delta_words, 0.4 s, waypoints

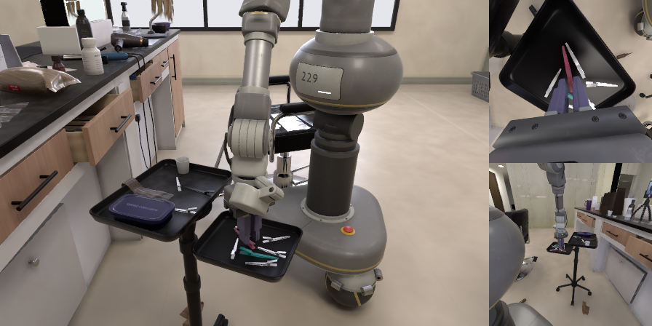R 10 468 600, 0 100 0, 85 0 53, 14. Camera 993, 0 44 90, 100 0 0

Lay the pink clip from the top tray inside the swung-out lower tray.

R right 16 up 94 near 5 tipaway 0 open 40
